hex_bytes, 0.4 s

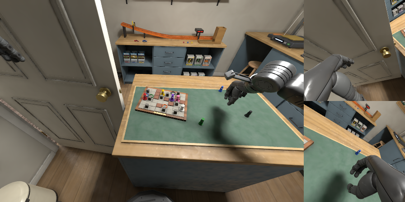R 375 372 390, 0 100 0, 33 0 94, 24, tips 15 27 124, 24 66 125, 6 66 125, -10 40 66, -22 39 60. L -373 141 258, 0 100 0, 14 0 -99, 96, tips 15 12 123, 21 -106 124, 4 -106 125, -13 -107 122, -28 -104 102. Base. Camera 1332, 1 70 71, 100 -1 0

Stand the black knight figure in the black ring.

3958A88737FE7F9939BED8008008008008008008008008008008008008008008008028057FE800800800000800800800800800800800800800800800800800800800800800800
